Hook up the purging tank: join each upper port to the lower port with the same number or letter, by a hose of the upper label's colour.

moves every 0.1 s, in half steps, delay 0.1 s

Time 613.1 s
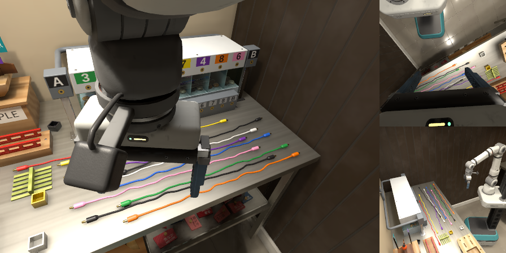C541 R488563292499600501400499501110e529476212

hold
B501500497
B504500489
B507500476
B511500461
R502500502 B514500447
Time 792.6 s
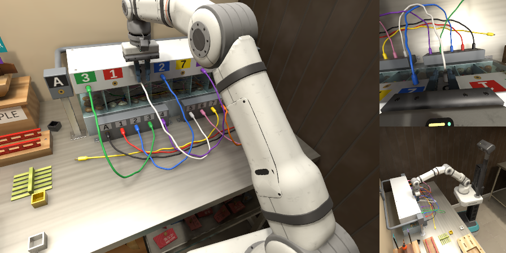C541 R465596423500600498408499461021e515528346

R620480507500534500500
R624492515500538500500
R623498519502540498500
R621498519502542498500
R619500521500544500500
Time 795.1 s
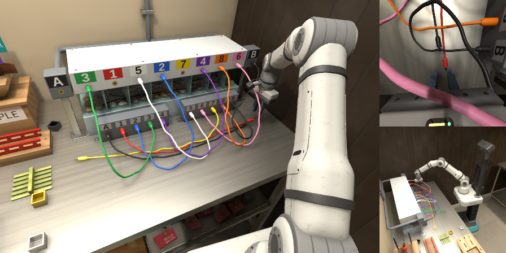C541 R583642443500600500450499587021e569536363

R482506500
hold
hold
hold
hold
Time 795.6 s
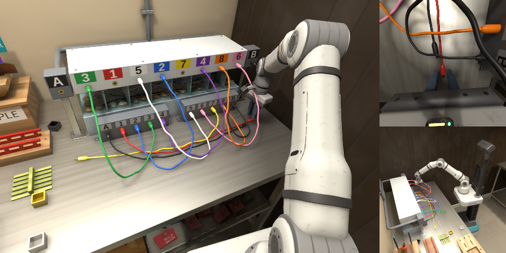C541 R579645443500600501450499587021e568537364

R500516500
R500532502
R500536500
R502528500
R502518500
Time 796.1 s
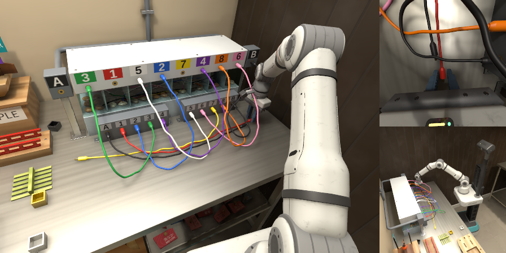C541 R579650443500600500450499587021e568539366

R500510500502500500479
hold
hold
hold
hold
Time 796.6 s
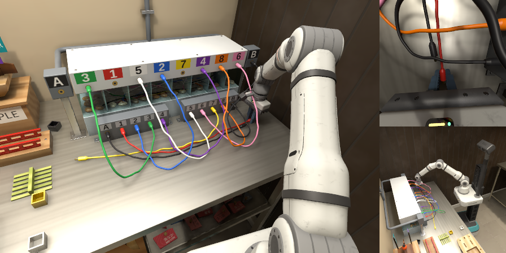C541 R579653443500600502450498587013e568540367

hold
R500498496
R502490484500498500500
R505480466498496500500
R510470436500494500500
R512468410500490500500
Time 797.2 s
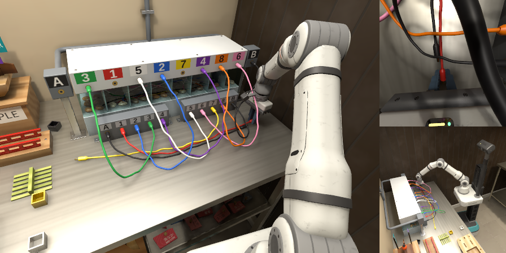C541 R580650438500600501448499586013e568537364

R513470390500486500500
R515474378498484500500
R511478374498482500500
R501478374498480500500
R477480379498478500500
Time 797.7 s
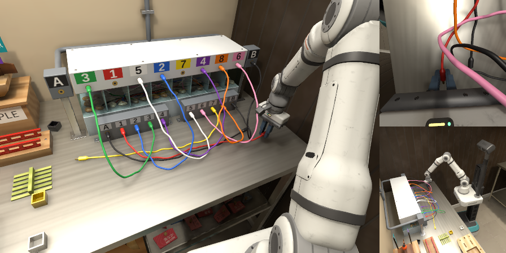C541 R584643407500600502437498578013e570518346

R453480385498478500500
R427480400498478498500
R410482414498476500500
R396484429500476500500
R390484439500476502500
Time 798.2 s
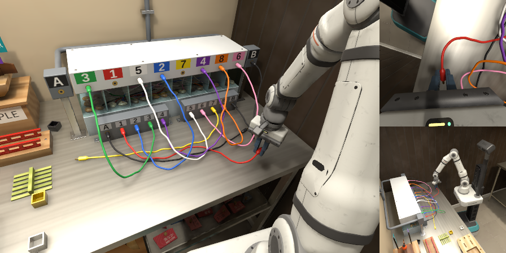C541 R570638381501600501423500564013e562504325

R385484447498474502500
R383486451498474502500
R383486451500474502500
R383484451500472502500
R381484451498472502500
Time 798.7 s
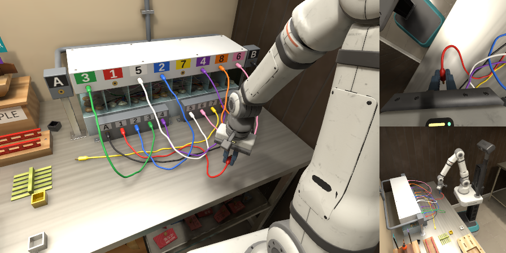C541 R539634365500600501410500544013e550499311

R381486453498472502500
R381486451498472502500
R381484451500474502500
R377480459500474502500
R375476467498474502500
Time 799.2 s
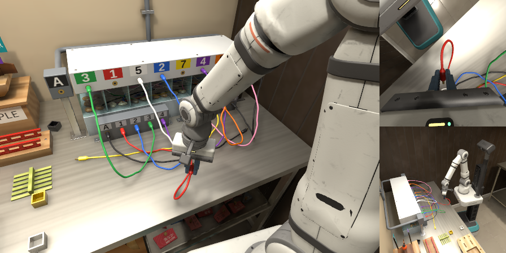C541 R504630350500600502402500517013e541498303

R376470487498474502500
R380460509498474502500
R389450537498474502500
R404444560500474502500
R422440580500476500500
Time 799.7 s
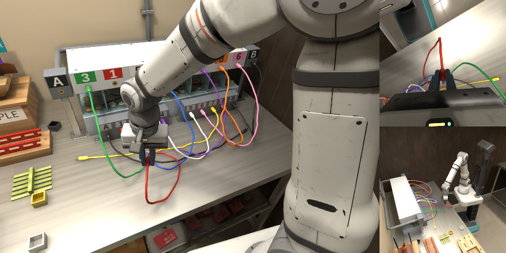C541 R473619351499600500400499492013e531501304

R438438594500478500500
R449440603500478502500
R453444607502478502500
R453452609502480500500
R451460611500482500500
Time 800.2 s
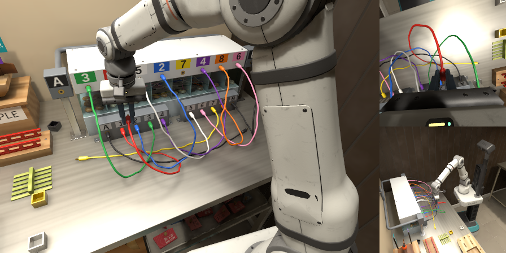C541 R459604374499600500404499473013e521507316

R451474611500484500500
R453486607502486500500
R458500593502488502500
R466510577502492502500
R475512555502496500500
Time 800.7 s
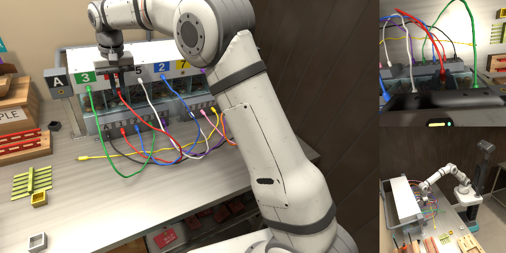C541 R445599405499600500409499458013e509523335

R483510534500498500500
R492506516
hold
hold
R500498498
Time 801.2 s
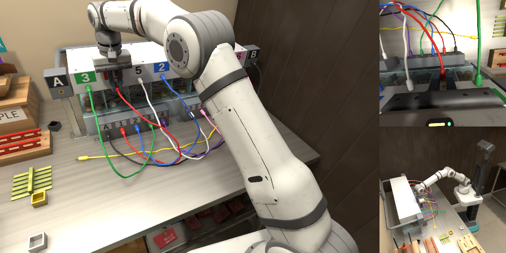C541 R442601411499600500410499457013e504532342

hold
hold
R498498504
R496498508
R494500512
R492500514
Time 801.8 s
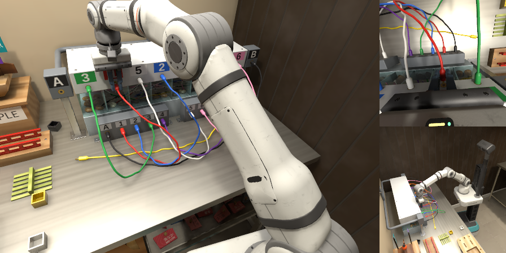C541 R441601412499600500410499457013e504533342

R490500518
R491498520
R489498524
R489500526
R487500528
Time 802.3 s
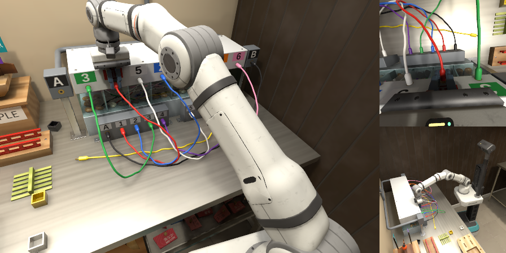C541 R440601415501600498410500457013e501539346

R485500532
R485500532
hold
R492500512
R500500498
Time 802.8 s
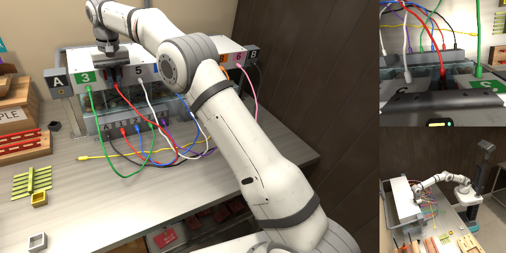C541 R440600416501600497410500457013e500543348

R502500496
hold
hold
R500498500
R498498506498500498500
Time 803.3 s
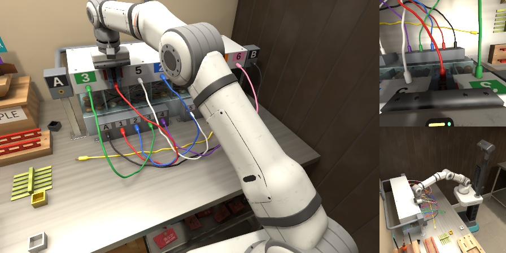C541 R440601416499600500410499457013e502538346

R494498514
R491498520
R487498526
R487500530
R485500532
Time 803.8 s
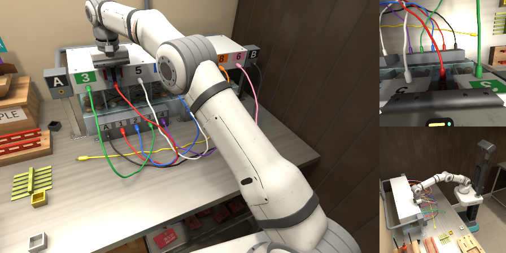C541 R440600416502600497410500457013e499544349

R485500532
hold
R487500528
R492500512
R500500498
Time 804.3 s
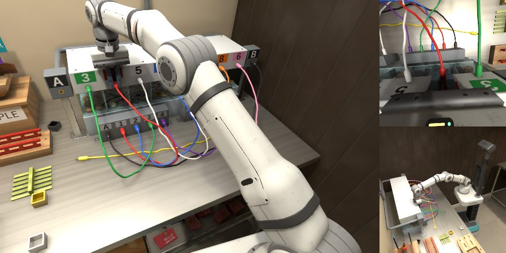C541 R439601417501600498410500457013e499545349

R502500494
hold
hold
R502498494498500500510
R502498494498500500508
hold
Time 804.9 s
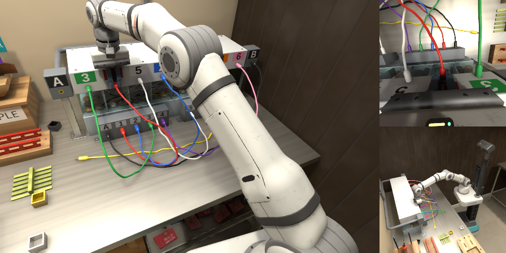C541 R439601417499600500410499457013e501539346

hold
R500498498
R504486494
R514472490500502500500
R540460489500510500500
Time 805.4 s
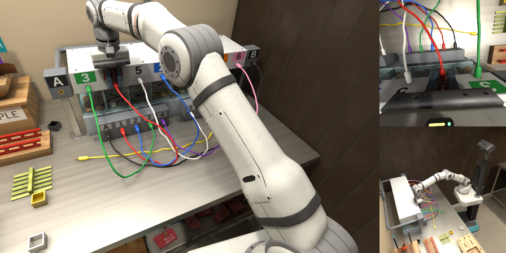C541 R440599416500600499410499457021e502538346

R570454494502518500500
R594460506502526500500
R609472519502532500500
R613486531504536500500
R613490535506538500500
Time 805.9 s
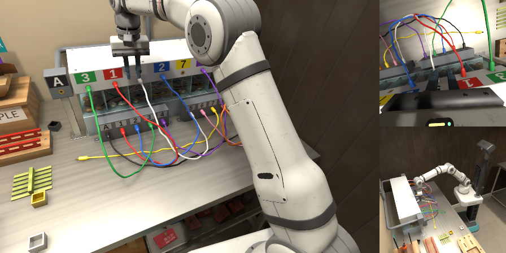C541 R456590416499600500404499472021e514524341

R611492533506540500500
R607496535504542500500
R605498537504544500500
R605496537506544498500
R605496535506544498500
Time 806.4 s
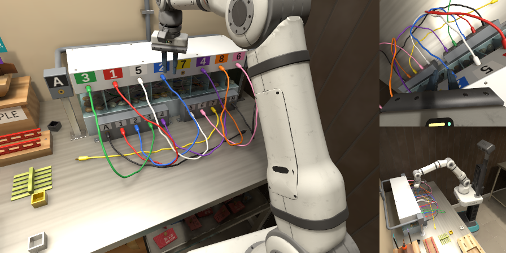C541 R489588427500600505401499513021e529517340

R605496535504546498500
R605498535504546498500
R605498535506546496500
R605496535506544496500
R605496535504544496500
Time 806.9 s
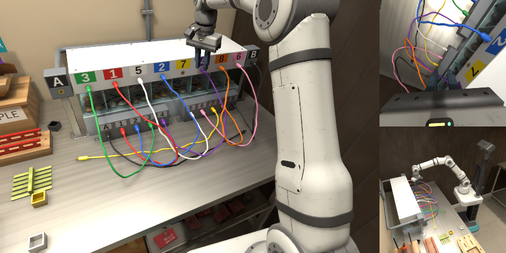C541 R518587437504599509416499554021e540516342

R607498537504544496500
R607498537504542496500
R609498537502538496500
R609500537502536496500
R607508535502534496500
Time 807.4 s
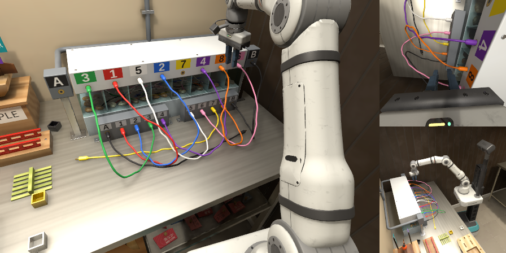C541 R547587448511599509443499582021e549520350

R601516533502530496500
R585526528502522496500
R563534522502514496500
R532532511
R510530504
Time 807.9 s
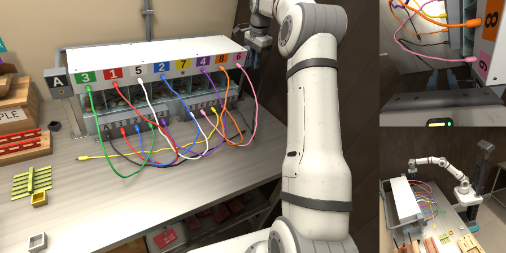C541 R571592456516599507465499594021e559529359

R502534498
R500544496
R498562492
R496576482
R491580468500496498500
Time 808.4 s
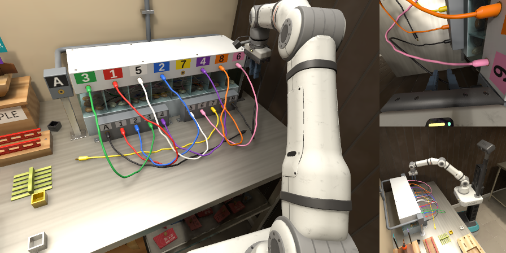C541 R573604456516598507465499594021e559530360

R487576456502490498500
R481566442502486496500
R478556433502482496500
R478550429502480496500
R480548426502482496500
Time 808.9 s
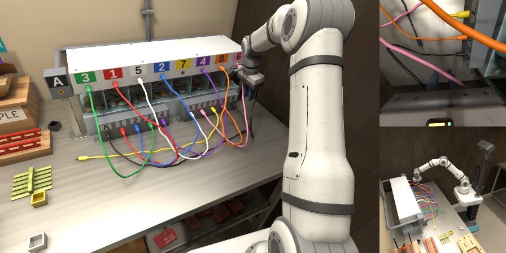C541 R570622445518598509458499591021e557524354

R484552430502482496500
R492558436502484496500
R501558452502488496500
R507550468502492498500
R507538480500494498500
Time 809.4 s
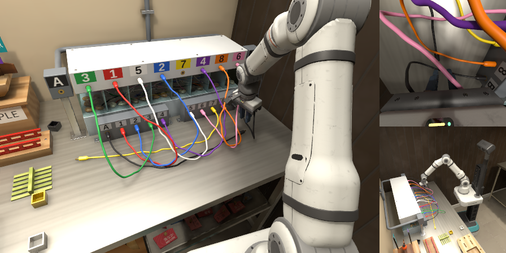C541 R566638426520597515443499582021e555519348

R508526488
hold
hold
hold
R500500500
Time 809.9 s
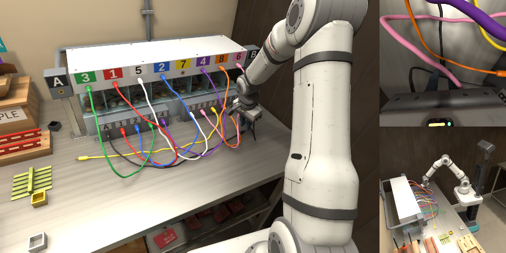C541 R567644423521597516440499580021e556520349

R500504500
R498516500500504500500
R498530500502508500500
R498534500
R500528500
R500516500
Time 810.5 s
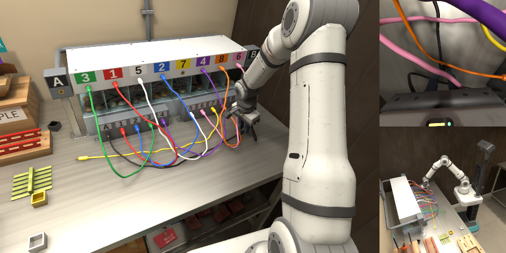C541 R567650423521596516443499582021e555522352

R496508498
R490502492
R484500488
R488500490
R492502494
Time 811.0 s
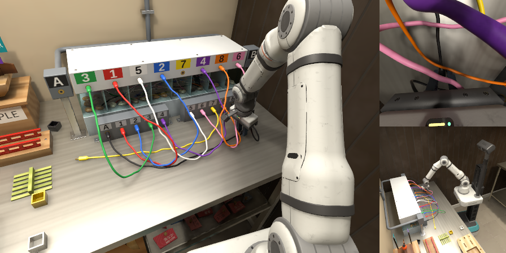C541 R565652422521596516443499582021e554523353

hold
hold
R500500500500500500479
hold
hold
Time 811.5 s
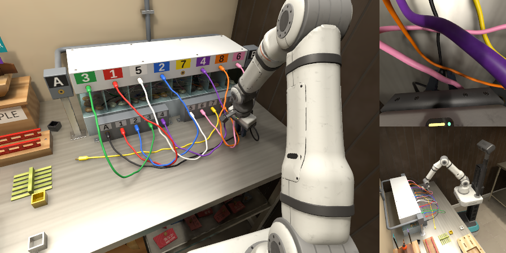C541 R564652421521596516443499582021e554523353

hold
hold
hold
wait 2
R498490482
R495482462498500500500
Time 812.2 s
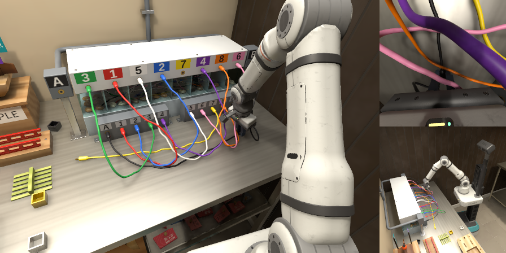C541 R564652421521596516443499582013e554523353

R494472436498498500500
R496468412500494500500
R499468392500490500500
R501472380498488500500
R491476380498486500500
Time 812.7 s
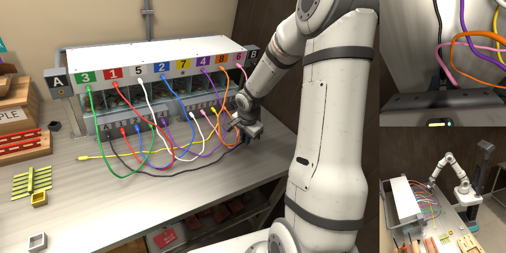C541 R563644399520596517439499579013e553512339

R473478385498484500500
R445478395498482500500
R420480408500480500500
R402484422500480500500
R392488435498480502500
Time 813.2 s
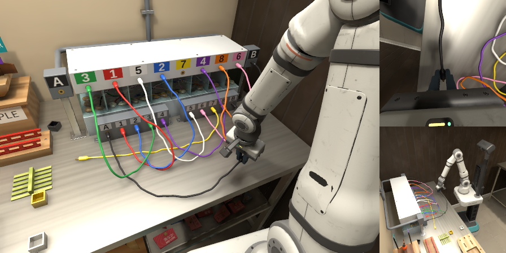C541 R550638370518596520427499568013e550501316

R389488445498478502500
R385488451498478502500
R381488453498476502500
R381490453498476502500
R381488453500476502500
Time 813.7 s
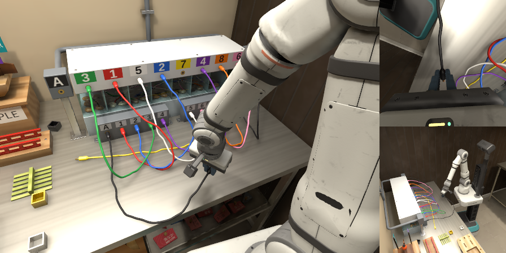C541 R520635355513597523414499551013e542498304

R381488453500474500500
R381488453498474500500
R381488453498476502500
R381488453498476502500
R381488451498474502500
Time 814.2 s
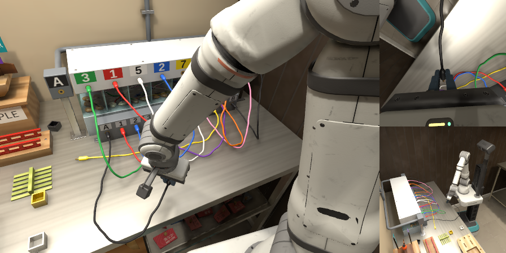C541 R489632341508597525405499531013e532499299

R381488453500474502500
R379486455500474500500
R377482461498474500500
R377478473498474502500
R382468495500476502500
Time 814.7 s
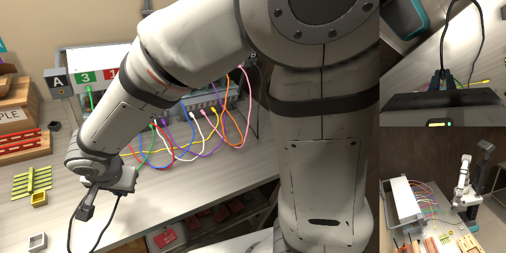C541 R457627329502597526400500507013e519503295

R386458515500476500500
R397450543500476500500
R412444564500478502500
R430440584500478502500
R442440594500478502500
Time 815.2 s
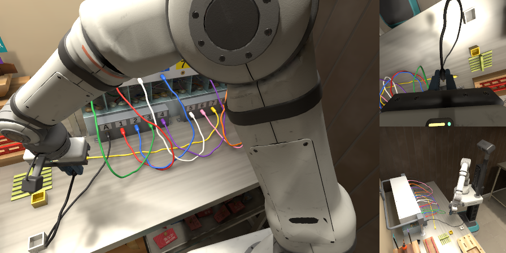C541 R430615338496597525401499485013e509508298

R451442599500480500500
R453446601500480500500
R453452605502482500500
R451460607502484502500
R451474607500484502500
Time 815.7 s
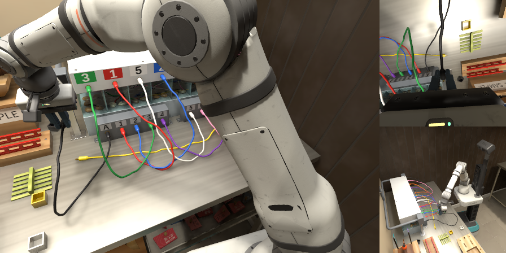C541 R417601363492597524405500469013e502515310

R453488605500486500500
R458500591502488500500
R468508573502492502500
R477510549502496502500
R485510532
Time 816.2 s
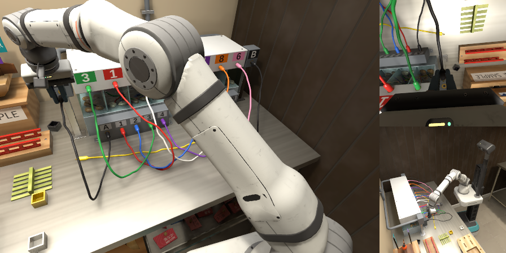C541 R405599390488597523410499457013e491531325

R490506516
hold
hold
hold
hold
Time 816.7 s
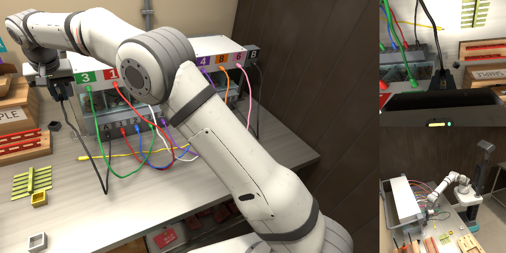C541 R403600393488596524410499457013e488536328

hold
R500498504
R498498508498498500500
R496500512
R494500514
R490500518
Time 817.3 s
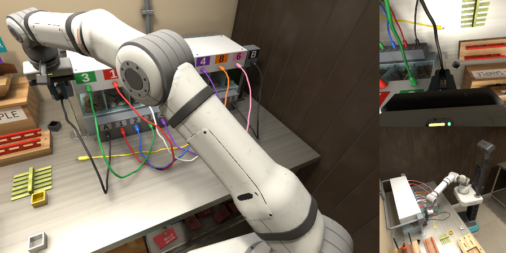C541 R403600395488597523410499456013e487538329

R489500522
R489500524
R491500524
R489502526
R487502528
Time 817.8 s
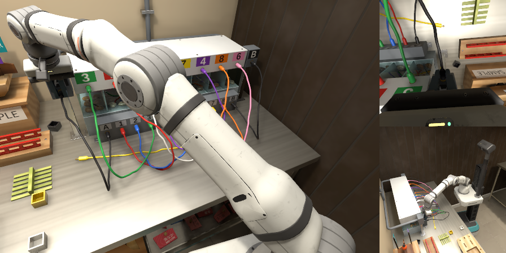C541 R401600397489597521410499456013e484545333

R489502526
R489502524
R494500512
R500498498
R502498494
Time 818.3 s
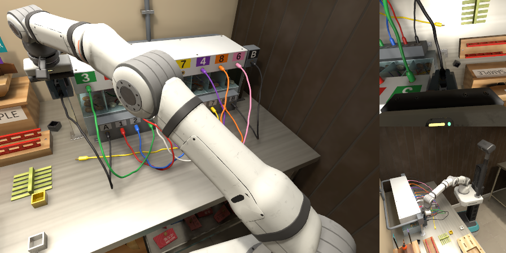C541 R401600398489597521410499456013e484546333

hold
hold
hold
R502496494500500500510
R502496494500500500508
hold
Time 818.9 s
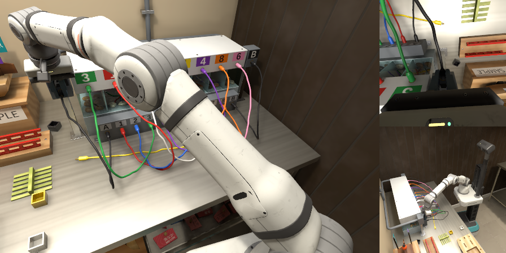C541 R401600398488596523410499456013e486542332

hold
hold
R504488492498500498500
R507474480496498496500
R511464466494480496500
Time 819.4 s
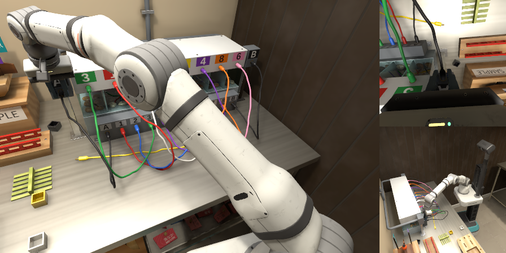C541 R401600397488597523410499456021e486541331

R513464456492460496500
R513470448492446494500
R511480444492438492500
R507492444492436490500
R505502446492434490500
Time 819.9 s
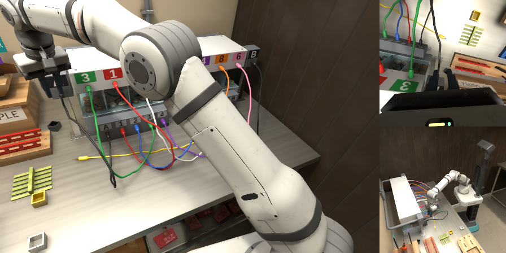C541 R404591386487598513428500430021e490533327

R503516450494434490500
R503528456496434490500
R503542464498434488500
R501556474498436488500
R501574480500444490500
